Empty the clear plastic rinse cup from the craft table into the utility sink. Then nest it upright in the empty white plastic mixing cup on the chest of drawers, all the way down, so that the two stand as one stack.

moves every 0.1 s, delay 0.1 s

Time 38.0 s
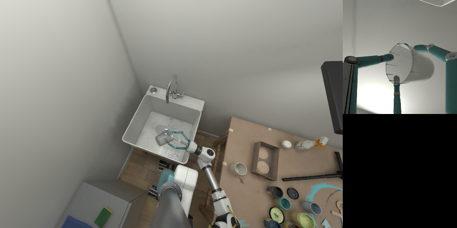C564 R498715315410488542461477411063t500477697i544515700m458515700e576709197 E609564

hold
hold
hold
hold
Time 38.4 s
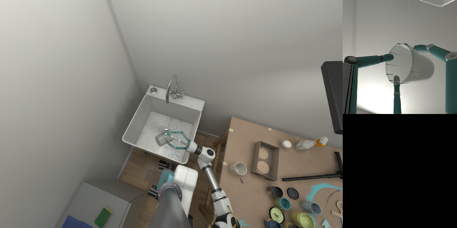C564 R498715315410488542461477411063t500477697i544515700m458515700e576709197 E609564

hold
hold
hold
hold
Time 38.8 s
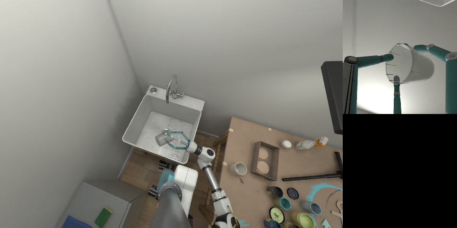C564 R498715315410488542461477411063t500477697i544515700m458515700e576709197 E609564

hold
hold
E492499
E474495
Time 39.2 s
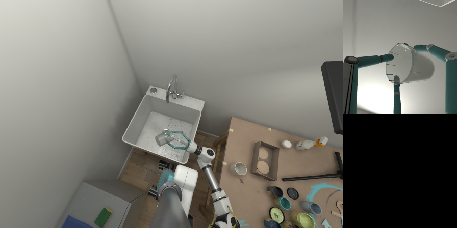C564 R497715315409488540463477410063t500477697i544515700m458515700e577709198 E608564

E447490
E419485
E391481
E368477
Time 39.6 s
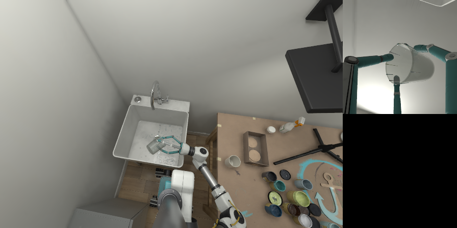C561 R474716308401488512490477403063t500477697i544515700m458515700e585710219 E591561

E350473
E338471
E332470
E333470
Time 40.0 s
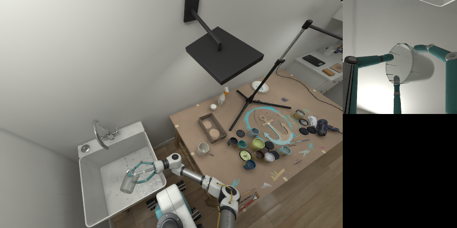C554 R435718270416488447554477419063t500477697i544515700m458515700e576712271 E552554

E341472
E356474
E376478
E401482
